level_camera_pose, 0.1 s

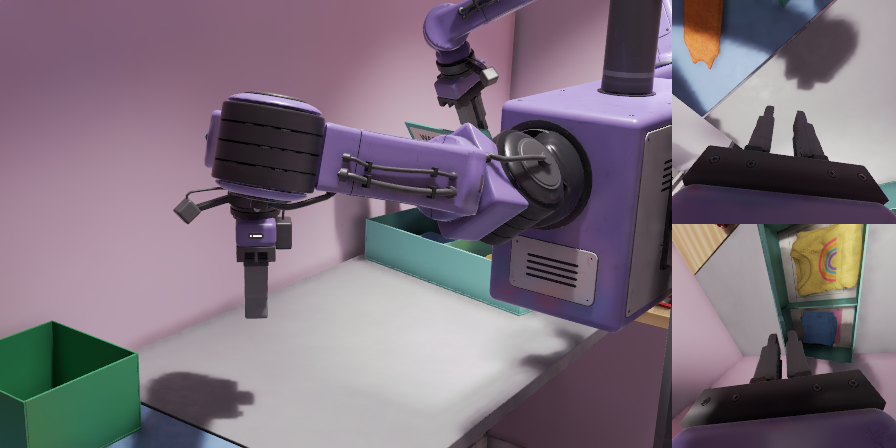R 266 336 1756, 34 89 30, -67 45 -59, 13. L -95 462 1172, 0 100 0, -9 0 100, 29. Base. Camera 625, 1 29 96, 100 -2 0
R566584689534589530433545441013 L476616543500600500491500600029 B500500500

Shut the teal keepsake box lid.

R565586687537587531434548442013
